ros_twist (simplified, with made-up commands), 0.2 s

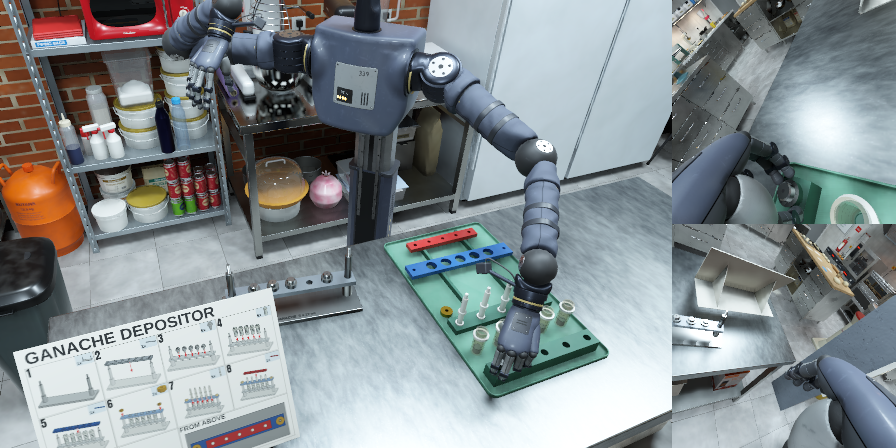R 379 -270 402, 0 0 -100, 100 0 0, 96, tips 15 -12 123, 21 106 124, 4 106 125, -13 107 122, -28 104 102. L 611 546 50, 0 0 -100, -100 0 0, 30, tips 15 -24 124, 24 -69 126, 6 -69 125, -10 -40 66, -21 -39 60. Base. Camera 1364 475 914, -74 -31 -60, -40 92 2

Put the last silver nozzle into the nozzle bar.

right_twist: {linear: {x: 0.000, y: 0.000, z: 0.000}, angular: {x: 0.00, y: 0.00, z: 0.00}}
right_gripper: {position: 0.096}
right_thumb: {thumb_x: 0.000, thumb_y: 0.000, thumb_z: 0.000}
right_index: {index_x: 0.000, index_y: 0.000, index_z: 0.000}
right_middle: {middle_x: 0.000, middle_y: 0.000, middle_z: 0.000}
right_ring: {ring_x: 0.000, ring_y: 0.000, ring_z: 0.000}
right_little: {little_x: 0.000, little_y: 0.000, little_z: 0.000}
left_twist: {linear: {x: 0.000, y: 0.000, z: 0.000}, angular: {x: 0.00, y: 0.00, z: 0.00}}
left_gripper: {position: 0.022}
left_thumb: {thumb_x: 0.001, thumb_y: -0.008, thumb_z: 0.000}
left_index: {index_x: 0.000, index_y: 0.005, index_z: 0.000}
left_middle: {middle_x: 0.000, middle_y: 0.020, middle_z: 0.000}
left_ring: {ring_x: 0.000, ring_y: 0.000, ring_z: 0.000}
left_little: {little_x: 0.000, little_y: 0.000, little_z: 0.000}
cmd_vel: {linear: {x: 0.000, y: 0.000}, angular: {z: 0.00}}
